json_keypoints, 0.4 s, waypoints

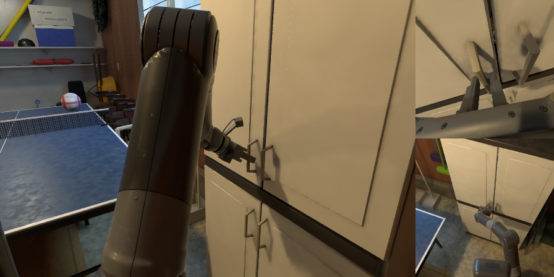R 576 386 1020, 84 -6 -54, -8 -100 0, 21. Camera 34 -214 1362, 50 80 -32, 85 -53 -2
{"arm": {"points": [475.2, 393.5, 1084.9, 577.5, 406.5, 1020.0, 574.3, 365.2, 1020.0]}}

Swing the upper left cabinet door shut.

{"arm": {"points": [472.7, 393.8, 1086.7, 575.4, 411.8, 1021.8, 571.3, 360.3, 1021.7]}}
